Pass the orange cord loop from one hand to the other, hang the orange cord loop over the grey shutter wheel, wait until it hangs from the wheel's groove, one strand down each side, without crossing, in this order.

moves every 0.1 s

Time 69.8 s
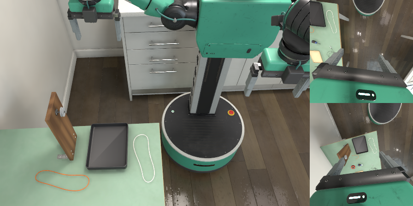C553 R457627405500600500600500497110e431607488 L570627352500600500600500496110e647587404

R501499501500500500460 L501499501500500500460
R501511502499504501460 L500506502501496502460
R500529503498509503460e492516506 L499517502503489505460
R499543503497513504460e493516512 L497524501504484506460
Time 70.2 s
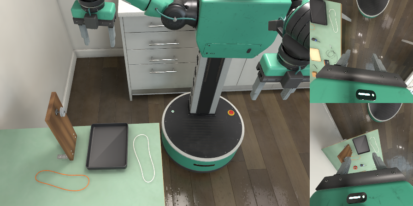C553 R456635406498600499599502489057e429610489 L569632352496600503600504506057e649588403

R498546503496514504460e493517513 L496526501504483507460
R498546504496514503460e491523510 L496526502504483507477
R498545504497514503472e490526506 L497526502504483507500
R498545504497514504500e492523505 L496526501504483507500
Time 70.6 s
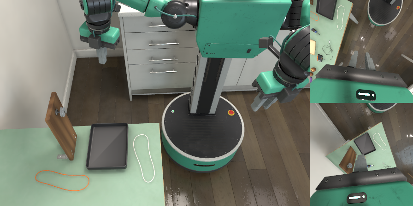C553 R455655407492600495595506468000e426619494 L567643353485599506594512531023e653591400

R497546503497514504500e494518505 L497526501504483508500
R497545501496514504500 L497525501504483507500
R496545499496515504500 L497525501504483507500
R494545496496516505500 L496526501504483507500
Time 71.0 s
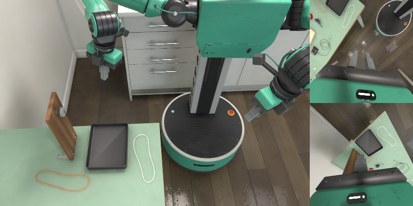C553 R453675407485599492585509448000e424625496 L565654352473596507582519554023e659595398

R493544492497516505500 L496526500504483508500e508509496
R492542487496516504500 L496525500504483508500e507508496
R490540483496516504500 L495525500504483507500e506508496
R489537481496516504500 L495525501504483507500e505507495
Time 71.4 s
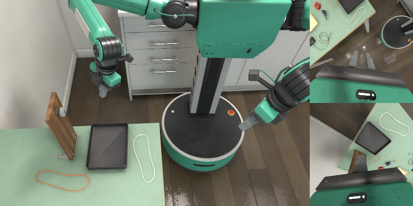C553 R449693400477597492570511430000e422630490 L562665352462593504564522574023e662598397

R488535478496516504500 L495525500504483507500e504507496
R487532475496515504500 L495524500504484507500e504507496
R486529473496515504500e496600467 L496524500504484507500e502507496
R485526471496515504500 L495524500504484507500e501506496
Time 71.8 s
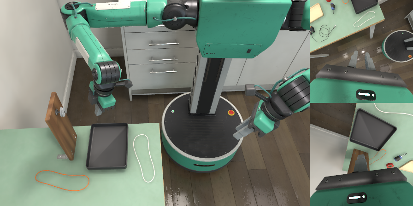C553 R443706389470595492552509415000e418658478 L560676351453588500542523588023e664600396

R486523468497514505500e511572463 L495525501504483507500e498504497
R487521467497513505500e512547464 L496524501504483507500e496503497
R487520465497513504500e512531465 L496524500504483507500e493503497
R486520465497513504500e512523467 L495524500504483507500e490502496
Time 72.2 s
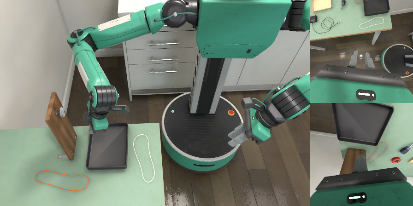C553 R437716374464593495534508406000e422680464 L557687351445583492516520597023e663601395

R485520465496513504500 L494525500504483507500e487501496
R485520465496513504500e514519467 L493525500504483507500e483500497
R485520465497513504500e514514466 L494525500504483507500e480500497
R484518465497513505500e516511465 L495524500504483507500e477499497
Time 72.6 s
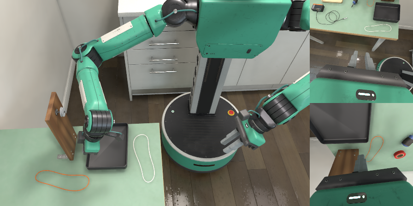C553 R430726359459591499515506401000e428688451 L554698350440578483490514599023e657600394

R485519465496513505500e516507465 L495524499504483507500e474499497
R486519465496513504500e518507464 L495524500504484507500
R485519465496513504500e519504463 L495525500504483507500
R489514473497510503500e515499470 L495525500504483507500
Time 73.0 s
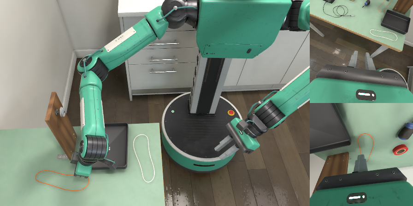C553 R424735345454589503495501400000e435691437 L552709350438573473465506594023e645600393

R494505487 L495524500504483507500
L497518500503487505500
L499508501501493502500
hold
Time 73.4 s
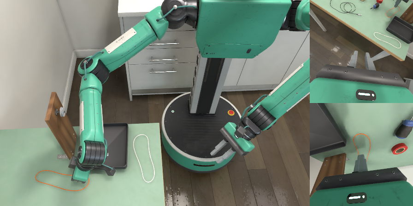C553 R423736343453588503494500400000e437690433 L550715349438571466451500587023e635601393

hold
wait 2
L501499501
R501497502 L502498502
hold
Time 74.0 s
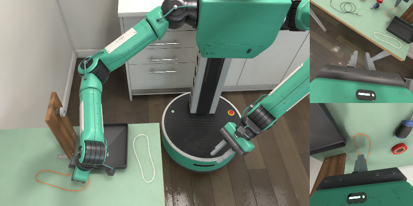C553 R423736343453588503494500400000e437690433 L551715349439571466451500587023e634601393

hold
R501498501
hold
R502501501
R505516499
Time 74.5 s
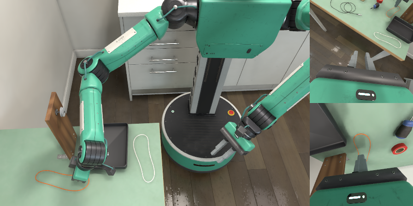C553 R423736343453588503494500400000e437690433 L551715349439571466451500587023e634600393

R508533498
R509537498500501500500 L500499501
R507530498
R504520500499500501500
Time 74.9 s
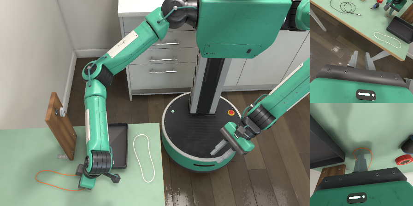C553 R426751341453588504493500400000e440695432 L550715349439571466451500587023e634600393

R504512500
R510505500
R519501498500500499500
R529500496500501497500
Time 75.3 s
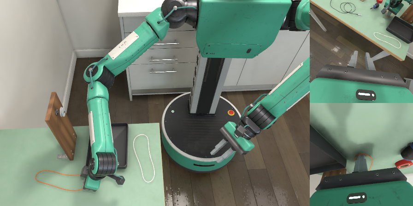C553 R431753341453588503493500400000e441697431 L550715350439571466451500587023e634600393

R535500495500501496500
R538500494499501495500
R539500494499501494500
R539500494499502495500e515511488
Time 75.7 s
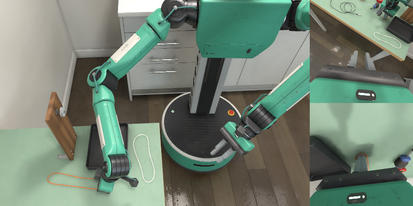C553 R445753339459591503491500400000e445699428 L551715350439571466451500587023e634600393

R539500494500502494500e513505487
R537500495500501494500e510499487
R538500495499501495500
R538500494499501495500
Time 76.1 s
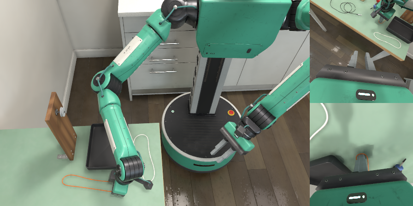C553 R460753336466594504488500401000e449700423 L551715350439571466451500587023e634600393

R538500495499501495500
R537500495499502494500
R538500495499502494500
R537500494499502494500
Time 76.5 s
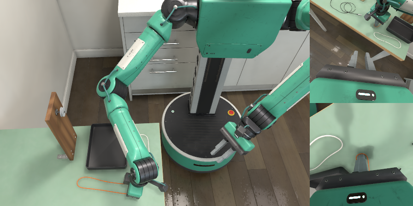C553 R475753334473596504486500401000e455702419 L551715350439571466451500587023e634600393

R538500494499501494500
R538501494499501494500
R537501495499501494500
R538501495499502494500e520510489
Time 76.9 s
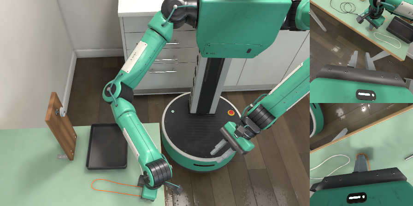C553 R490754332480598503484500401000e461705414 L550715350439571466451500587023e634600393

R538501495499502495500
R532500496499501496500
R524501496499500496500
R512500499
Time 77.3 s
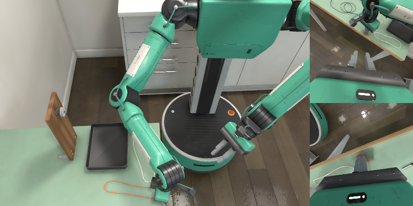C553 R501754330485599502483500401000e467707411 L551715349439571466451500587023e634600393

hold
R502500501 L501499501
hold
R500496501
